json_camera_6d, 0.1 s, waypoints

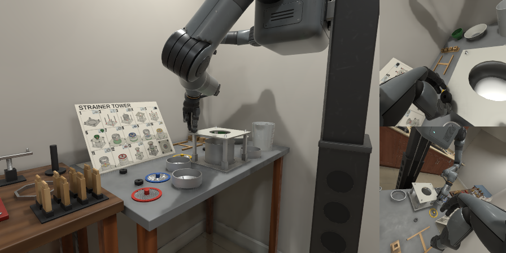R 69 -289 1269, 0 99 15, -15 15 -98, 63, tips 17 7 124, 27 86 125, 6 86 125, -13 40 67. L 16 6 966, 1 99 12, 20 12 -97, 34, tips 16 -22 123, 26 -73 125, 6 -72 124, -13 -41 62. Base. Camera 312, 0 -99 -15
{"right": {"position": [0.069, -0.289, 1.269], "rotation": [0.988, 0.020, -0.153, -0.155, 0.146, -0.977], "gripper": 0.063, "thumb": [0.017, 0.007, 0.124], "index": [0.027, 0.086, 0.125], "middle": [0.006, 0.086, 0.125], "ring": [-0.013, 0.040, 0.067]}, "left": {"position": [0.016, 0.006, 0.966], "rotation": [0.980, -0.030, 0.197, 0.199, 0.116, -0.973], "gripper": 0.034, "thumb": [0.016, -0.022, 0.123], "index": [0.026, -0.073, 0.125], "middle": [0.006, -0.072, 0.124], "ring": [-0.013, -0.041, 0.062]}, "base": [0.000, 0.000, 0.000]}

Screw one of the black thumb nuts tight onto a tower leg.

{"right": {"position": [0.069, -0.289, 1.270], "rotation": [0.989, 0.017, -0.146, -0.147, 0.150, -0.978], "gripper": 0.064, "thumb": [0.017, 0.006, 0.124], "index": [0.027, 0.087, 0.125], "middle": [0.006, 0.087, 0.125], "ring": [-0.013, 0.040, 0.066]}, "left": {"position": [0.016, 0.006, 0.967], "rotation": [0.712, -0.088, 0.696, 0.702, 0.087, -0.707], "gripper": 0.034, "thumb": [0.016, -0.021, 0.123], "index": [0.026, -0.073, 0.125], "middle": [0.006, -0.072, 0.124], "ring": [-0.013, -0.040, 0.065]}, "base": [0.000, 0.000, 0.000]}
